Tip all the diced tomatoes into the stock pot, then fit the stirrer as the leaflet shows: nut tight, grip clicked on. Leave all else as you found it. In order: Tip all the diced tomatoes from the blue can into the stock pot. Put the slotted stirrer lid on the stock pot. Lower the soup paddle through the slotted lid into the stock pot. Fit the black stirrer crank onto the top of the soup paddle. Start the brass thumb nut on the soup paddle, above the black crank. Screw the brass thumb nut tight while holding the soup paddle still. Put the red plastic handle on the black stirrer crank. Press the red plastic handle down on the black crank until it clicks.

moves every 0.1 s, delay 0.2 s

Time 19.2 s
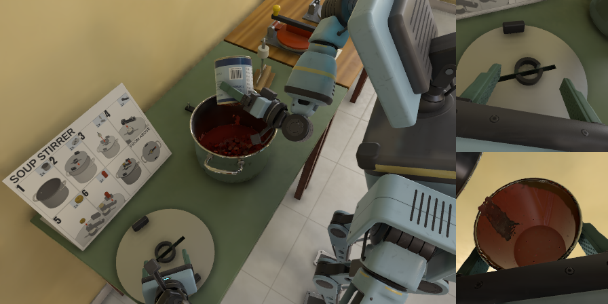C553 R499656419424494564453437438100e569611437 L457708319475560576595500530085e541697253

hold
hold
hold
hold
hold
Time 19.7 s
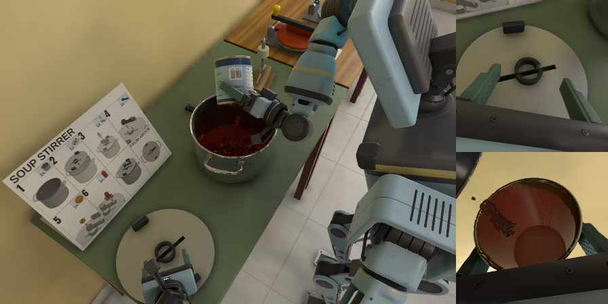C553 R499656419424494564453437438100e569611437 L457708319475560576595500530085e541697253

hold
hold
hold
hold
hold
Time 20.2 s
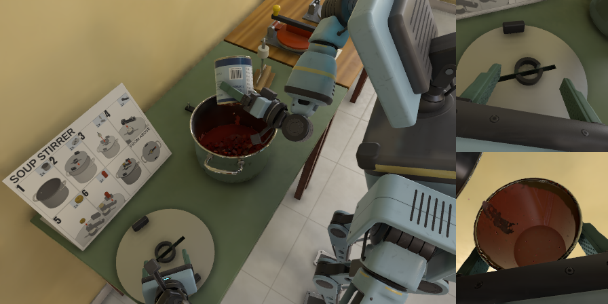C553 R499656419424494564453437438100e569611437 L457708319475560576595500530085e541697253

hold
hold
hold
hold
hold
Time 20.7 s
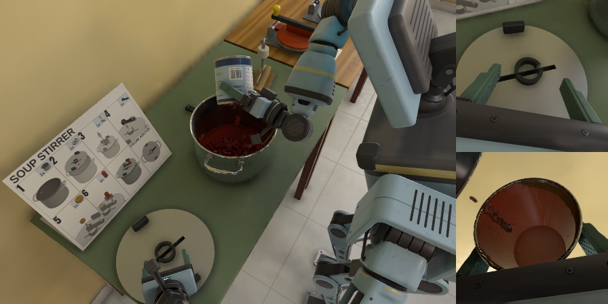C553 R499656419424494564453437438100e569611437 L457708319475560576595500530085e541697253

hold
hold
hold
hold
hold
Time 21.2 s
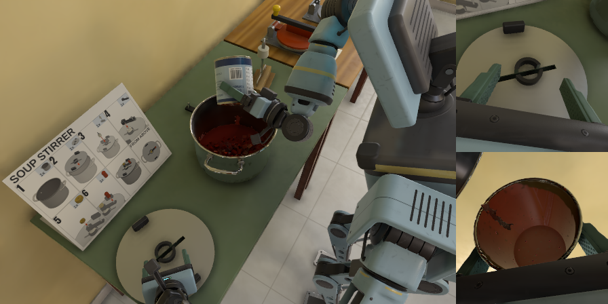C553 R499656419424494564453437438100e569611437 L457708319475560576595500530085e541697253

hold
hold
hold
hold
hold
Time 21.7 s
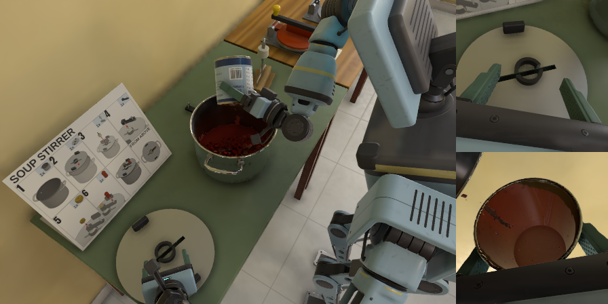C553 R499656419424494564453437438100e569611437 L457708319475560576595500530085e541697253

hold
hold
hold
hold
hold
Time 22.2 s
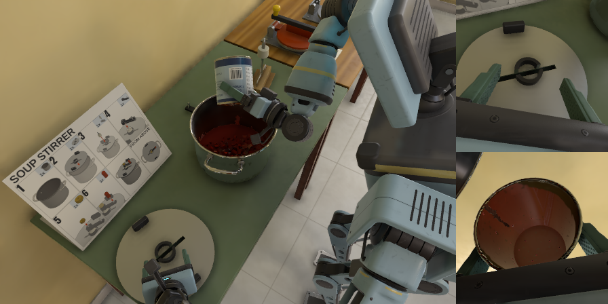C553 R499656419424494564453437438100e569611437 L457708319475560576595500530085e541697253

hold
hold
hold
hold
hold
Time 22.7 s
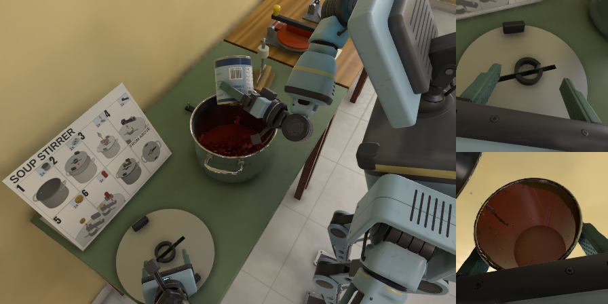C553 R499656419424494564453437438100e569611437 L457708319475560576595500530085e541697253

hold
hold
R500500502498500500500 L499503503
R499501504494500499500 L498506506
R499502506489499499500 L496511510
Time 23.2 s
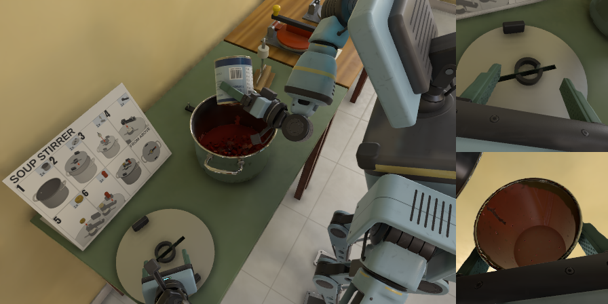C553 R499656420424494564453436439100e569611438 L457709320476560576595500530085e540697253

R499502509485499499500 L494515514
R499502510483500498500 L494518516
R499503510483500498500 L494518515
R499504510483500498500 L495517513
R499504510482500499500 L496515511
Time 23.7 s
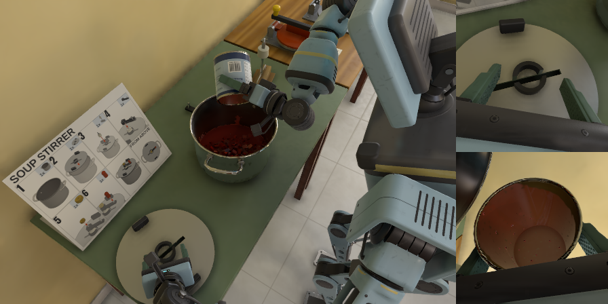C553 R498658424424514563451424458100e571612449 L454717327476560576595500530085e538701258

R499505510482500499500 L498510508
R499506509482500498500 L499505504500500500460
R500506508482500498500 L500503501500500500460
R500506507482500498500 L500501500500500500460
R499506506482500499500 L500500500500500500460
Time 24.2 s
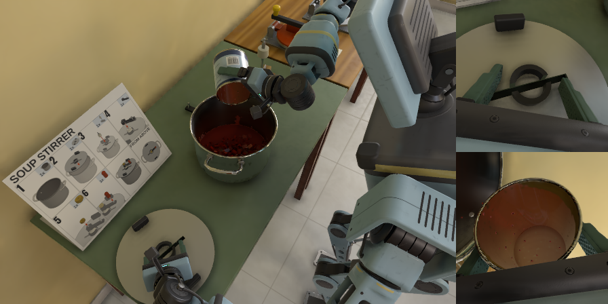C553 R498661429425538554448416486100e576615463 L453722331476560576595500530066e537703260

R499505504482500499500 L500500500500500500460
R500504502482499498500 L500500500500500500490
R500502501482499498500 L500500500500500500490
R500499501482500499500 L500500500500500500490
R500496500482500499500
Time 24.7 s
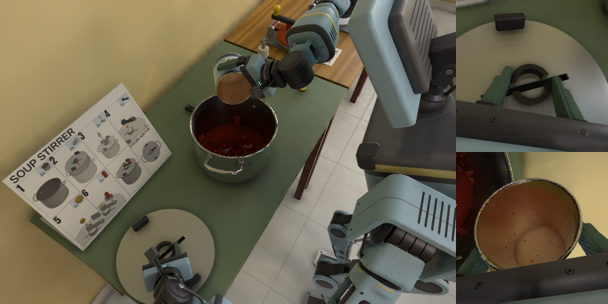C553 R498663431426556537445418515100e581621474 L453722331476560576595500530054e537703260

R500494499482500498500
R500493499482500498500
R500494498482500498500e510506513
R500496497482500499500e509506511
R500496496482500499500
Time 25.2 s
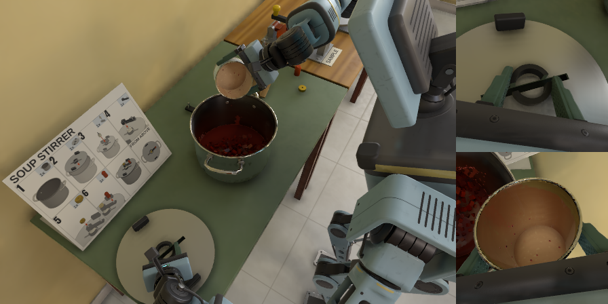C553 R498661430429568516442430542100e586626482 L453722331476560576595500530054e537703260

R501497496482500498500
R501497495482500498500
R501499494482500499500
R500500494482500499500
R500501493482500498500
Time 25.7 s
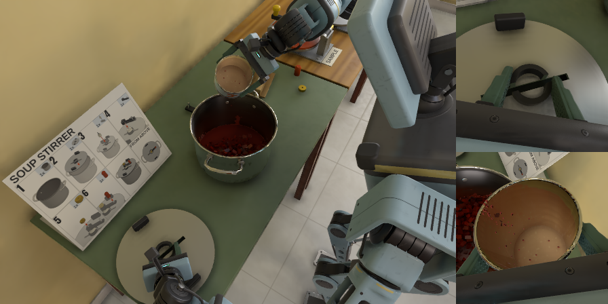C553 R498659427431572491441450563100e589632488 L453722331476560576595500530054e537703260

R501501492482500498500
R501502491482500499500
R501504491482500499500
R501505490482499499500
R503504490483499498500
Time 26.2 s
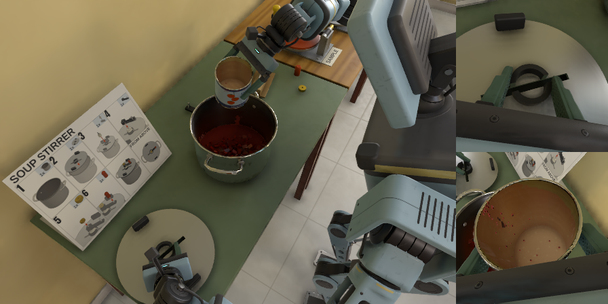C553 R498660423433567467440477576100e591641492 L453722331476560576595500530054e537703260

R506503493484500498500
R515499501487500499500
R525495511492500500500e528505517
R535490520496500500500
R541487525
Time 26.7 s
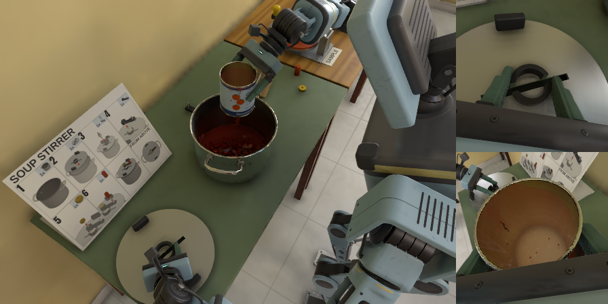C553 R505661422435558451439498579100e598648498 L453722331476560576595500530054e537703260

R544489527
R544492528
R544497528
R544503528
R542513527
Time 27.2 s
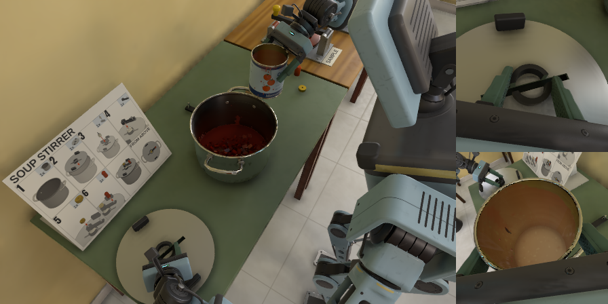C553 R528656437434557450439500579100e624650507 L453722331476560577595500530054e537703260

R538523524
R532534520
R525541516
R518547512
R513550508501500499500
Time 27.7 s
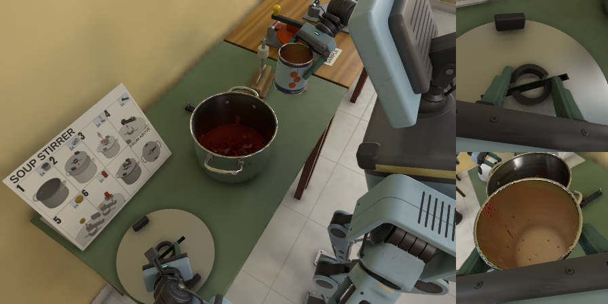C553 R547670449435557450439500579100e652655507 L453722331476560577595500530054e537703260

R509553506
R506553504
R504550503
R502545502
R501536501e497504501
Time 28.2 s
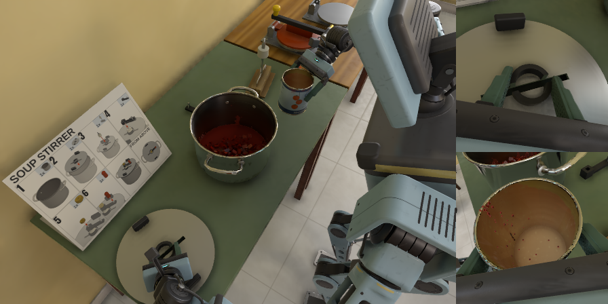C553 R551697452435557450439500579100e660660505 L453722331476560577595500530054e537703260

R501526500
R500515501
R500508500
R500503500
hold
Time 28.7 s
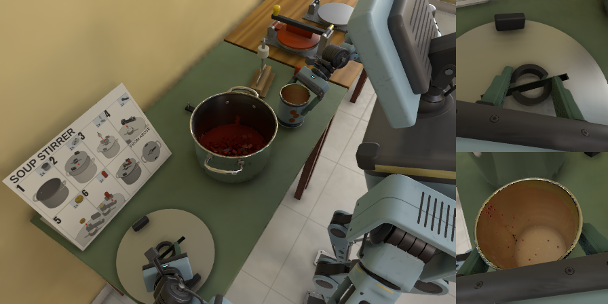C553 R551710452435557450439500579100e658662505 L453722331476560577595500530054e537703260

hold
hold
hold
hold
hold
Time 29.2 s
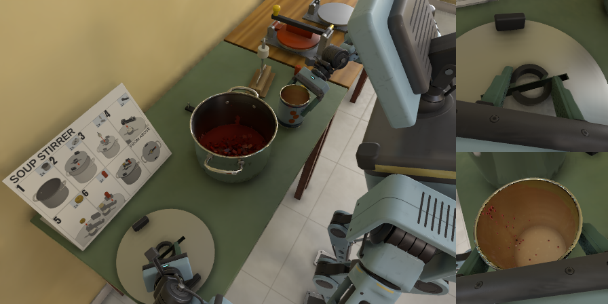C553 R551710452435557450439500579100e658662505 L453722331476560577595500530054e537703260

R500500500500500500510
hold
hold
hold
R501500501 L500499500
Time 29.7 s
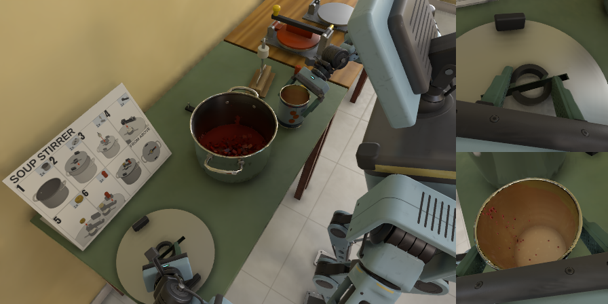C553 R551710452435557450439500579110e658662505 L453722331476560577595500530054e537703260

R504497503 L500495500
R509493506 L500489501499499500500
R515487511 L501476503500498500500
R521483516 L503464506500497500500
R523479519 L506453510500496501500e494487495
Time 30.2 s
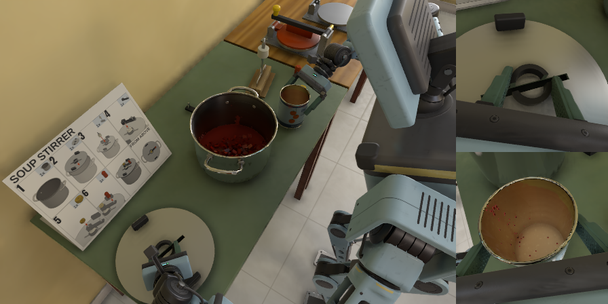C553 R555707455435557450439500579110e664660504 L453718331475560576595500532054e536701259

R521476520500500500492 L508449515501494501500
R513470520500501500500 L510450520501493500500
R502463521500503500492 L512454524500493500500
R492460525500504500500 L515457529501493500500
R484461530500504499492 L518461533501493500500
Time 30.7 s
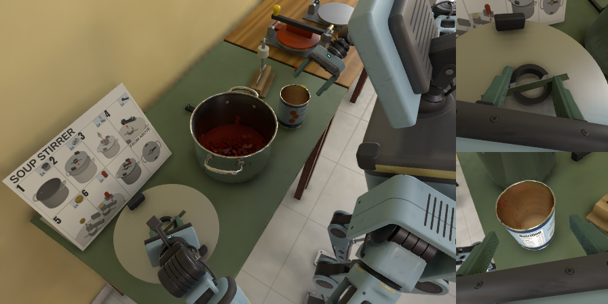C553 R563692466434557452441500581095e676653499 L458692340466561572590500543054e531693258

R479466535500504499500 L520467537501494500500e480496519
R476473540500505500492 L521473540501494500500e478501527
R474481543500505500500 L523480543501493500500
R473488545500505500496 L525484545500493500500
R473495545500505500500 L526488546500494500500
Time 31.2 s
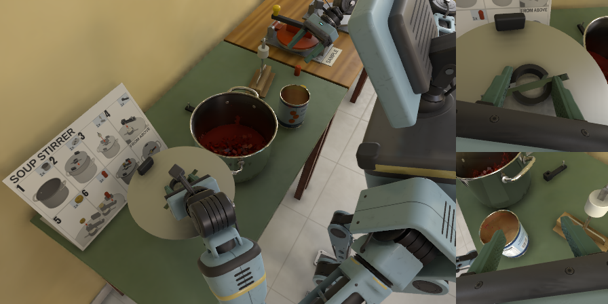C553 R552676485431558457447500585079e666655503 L469676361456560567584500555054e520690269

R475499542501504500500 L526491547501494500500
R481501532501503500500 L526495547501494500500
R488502520 L526497547501494500500
R495501510500502500500 L526499547501494500500
L527500546500494500500e490494555
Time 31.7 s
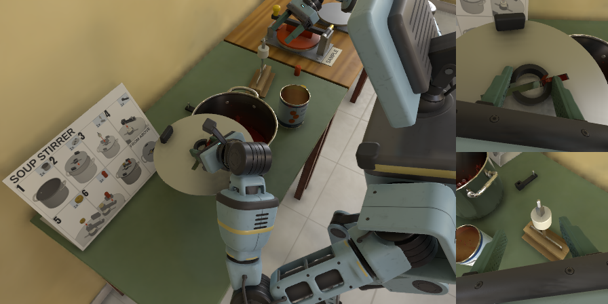C553 R540674504429559461452500588075e653657507 L483672386448560561576500565054e509691295

R500500500 L527501546500494500500e489481548
L526502545500494501500e489471541
L521504538501495501500e492471532
L517506530501496500500e495476525
L510506517e497484514
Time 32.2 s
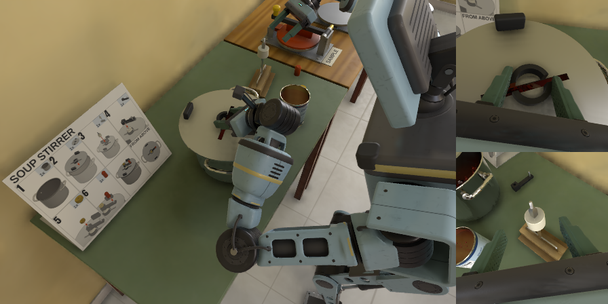C553 R539674505428559462454500589075e652657507 L496674410440559554567501574054e503681320

Re501497500 L505505508e498490504
hold
L500500499500500500500
hold
hold
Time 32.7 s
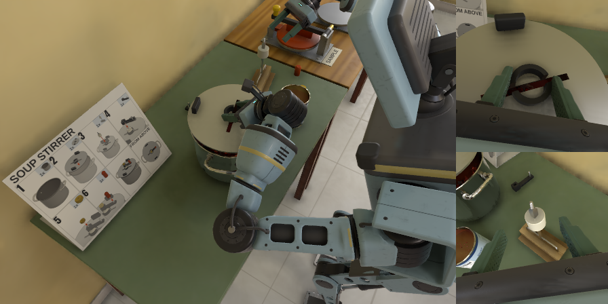C553 R539674505428559462454500589075e653657507 L499676415440559553566500575054e502677323

R497502499 L501501501500499500500e500498502
R494505498 L501504501500498500500e499494501
R488511496500500499500 L501509501e498493497
R484515494499500498500 L500513500e499498495
R482516492 L500512499
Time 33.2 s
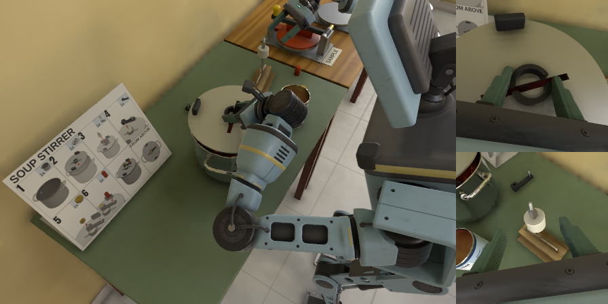C553 R536677504429559462454500589075e650657507 L500679416439560552565500576054e502675323

R482516491 L500508499
R485515492 L501503500500500500500
R487512494
R491508496
R495505497
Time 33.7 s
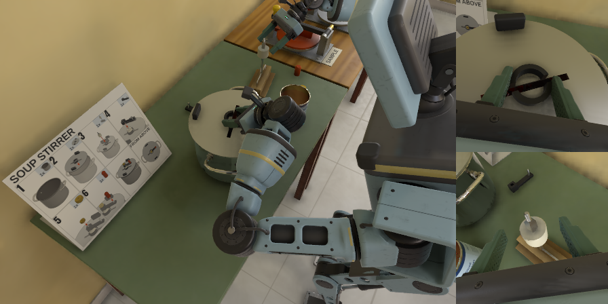C553 R528685500429560462454502589075e643660508 L499683416439559552565500576054e502677322

hold
hold
R500500500500500500460
R500500500500500500460
R500500500500500500460
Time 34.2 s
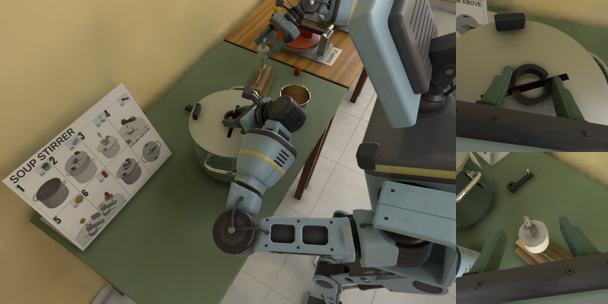C553 R526686499429560462454502589075e642661508 L500683416439559552564500576054e502677322

R500500500500500500460
R500499500500500500460
R500500500500500500490
R500500500500500500490
R500500500500500500490
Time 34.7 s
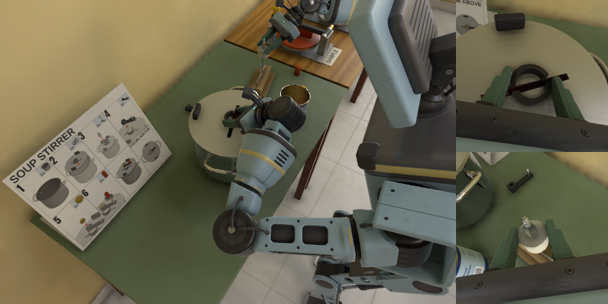C553 R526686499429560462454502589039e642661508 L500683416439559552564500576054e502677322

hold
hold
hold
hold
L500502500499500499531
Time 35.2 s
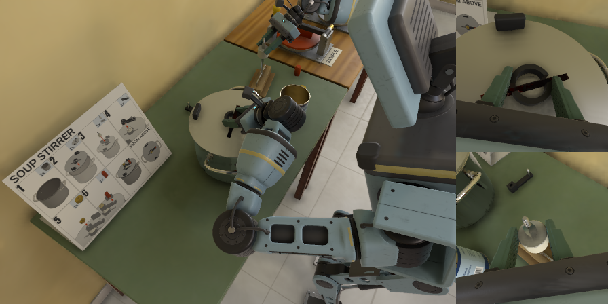C553 R526686499429560462454502589039e642661508 L500683416439559552564500576054e502677322

hold
hold
hold
hold
hold
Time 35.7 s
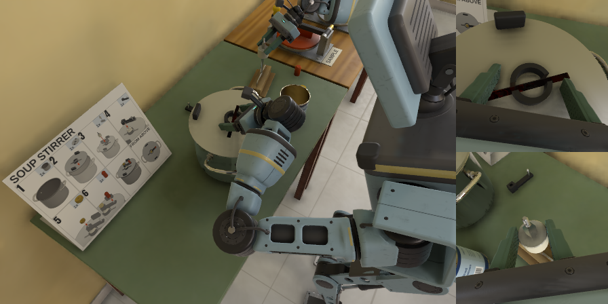C553 R526686499429560462454502589039e642661508 L500683416439560551564500576085e502677322

R500497500 L501497499
R500493500 L503493497
R500487500 L506486494500501501500e496487497
R500480500 L509479490501502501500e493476490
R499472498 L509475484502506501500
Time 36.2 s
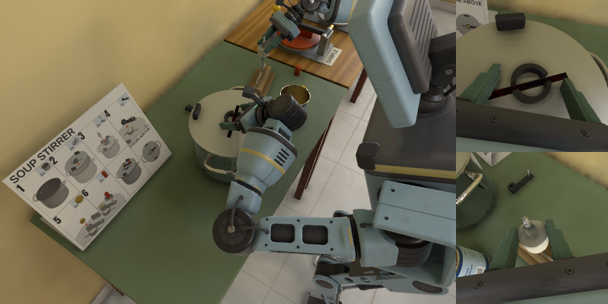C553 R526684499430560462454502589039e641660508 L501680415439560552565500576085e501674322

R498466494500499500500 L507477478502510501500
R496461488 L504480474503514502500
R494455482500499501500 L503481473504516502500
R492453476500498501500e486483500 L503482471505517502500e507504445
R491455471 L503482471505518502500
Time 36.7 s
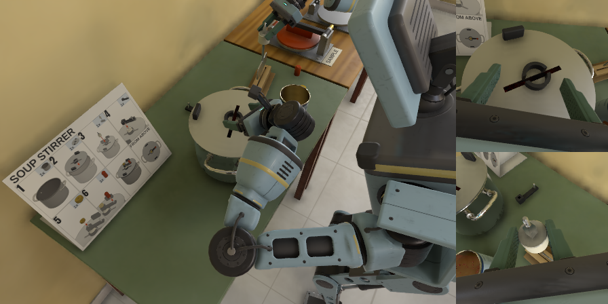C553 R525665494430560461453502588039e637655508 L504668403449555566579499561085e500668303

R489459466500499501500 L503482471505518503500
R488464461500498501500 L503481471505518503500
R487469458 L504483471505517502500
R485474455500498501500 L504483472504516502500
R485480451 L503486477504514502500
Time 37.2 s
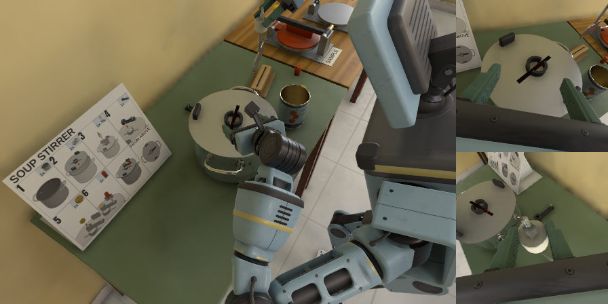C553 R519644475431559459450501587039e626646507 L506658387472547584595499532085e509667273

R484484450500499500500e473484492 L502490484503510501500
R484488449500498500500e473485490 L501494491502505501500
R483492449500498501500e472485488
R483496448 L500500500500501500500
R484496448500499501500
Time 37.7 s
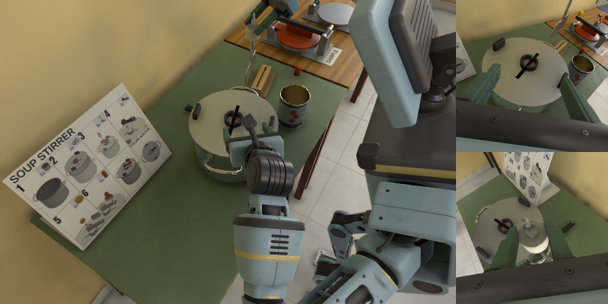C553 R510636448432559458447500585039e611638502 L507653379484542589598500517085e517664260

R484499448500498500500
R484500448500498500500
R485502453500498501500
R488505462e480492484
R492506475
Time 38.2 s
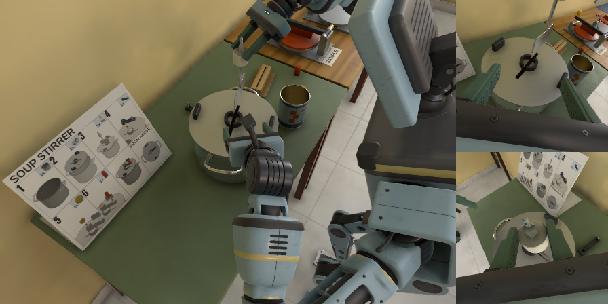C553 R502636420432559456445499583039e594632491 L507653379485542589599500517085e517664261

R496505487
R499503495
R500502499
hold
hold
